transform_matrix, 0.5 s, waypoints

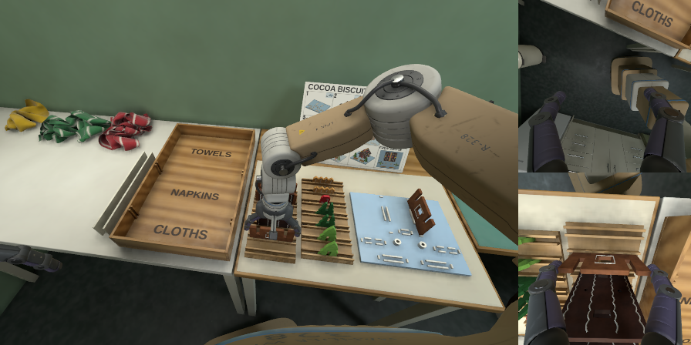R 372 -133 74, 0 0 -100, 38 93 0, 126, tips 0 -72 146, 0 73 146. L 292 330 313, 0 0 -100, 0 -100 0, 121, tips 0 69 146, 0 -69 147. Base. Camera 91 -18 674, 63 -17 -76, -26 -97 0
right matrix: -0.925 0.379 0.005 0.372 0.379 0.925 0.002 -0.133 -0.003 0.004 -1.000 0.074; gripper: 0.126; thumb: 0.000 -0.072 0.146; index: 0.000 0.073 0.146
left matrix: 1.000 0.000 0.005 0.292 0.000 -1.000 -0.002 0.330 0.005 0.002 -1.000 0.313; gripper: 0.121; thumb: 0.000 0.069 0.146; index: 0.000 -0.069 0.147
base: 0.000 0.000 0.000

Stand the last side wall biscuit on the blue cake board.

right matrix: -0.925 0.379 0.005 0.372 0.379 0.925 0.002 -0.133 -0.003 0.004 -1.000 0.086; gripper: 0.112; thumb: 0.000 -0.062 0.150; index: 0.000 0.054 0.152
left matrix: 1.000 0.000 0.005 0.293 0.000 -1.000 -0.002 0.330 0.005 0.002 -1.000 0.313; gripper: 0.120; index: 0.000 -0.068 0.146
